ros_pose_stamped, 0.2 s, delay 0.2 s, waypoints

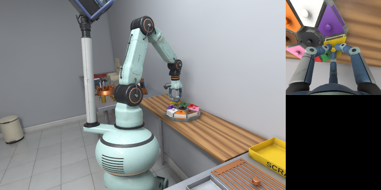R 340 -179 84, 1 -1 -100, 92 39 0, 10, tips 0 -13 146, 11 6 146, -12 7 146. Camera -854 -420 512, 88 36 -29, 36 -93 -9
pose: {position: {x: 0.3395, y: -0.1786, z: 0.0835}, orientation: {x: 0.553, y: 0.833, z: -0.002, w: 0.005}}
gripper: {position: 0.0096}
thumb: {thumb_x: 0.0000, thumb_y: -0.0125, thumb_z: 0.1460}
index: {index_x: 0.0109, index_y: 0.0061, index_z: 0.1457}
middle: {middle_x: -0.0116, middle_y: 0.0066, middle_z: 0.1459}

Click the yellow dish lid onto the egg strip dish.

pose: {position: {x: 0.3401, y: -0.1795, z: 0.0717}, orientation: {x: 0.559, y: 0.829, z: 0.002, w: 0.005}}
gripper: {position: 0.0000}
thumb: {thumb_x: 0.0000, thumb_y: 0.0003, thumb_z: 0.1391}
index: {index_x: -0.0041, index_y: -0.0022, index_z: 0.1361}
middle: {middle_x: 0.0026, middle_y: -0.0023, middle_z: 0.1368}
